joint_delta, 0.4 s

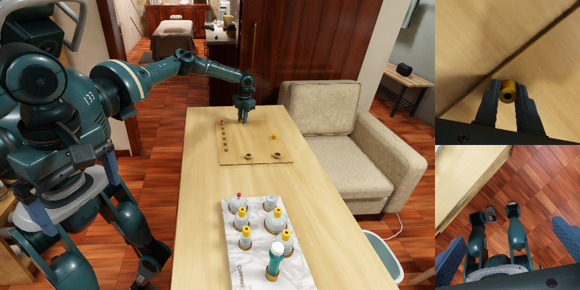R joints 124 42 -88 114 -57 101 -104, 341 -142 331, 0 0 -100, 0 -100 0, 110. L joints 48 93 -76 54 109 -69 27, 248 747 26, -1 1 -100, 94 -35 -1, 20. Torso joints 419. Base. Camera 667 -290 637, -39 72 -57, 88 48 0

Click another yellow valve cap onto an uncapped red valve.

R500501500501500500500500 L506515512527487488517490 B500500500
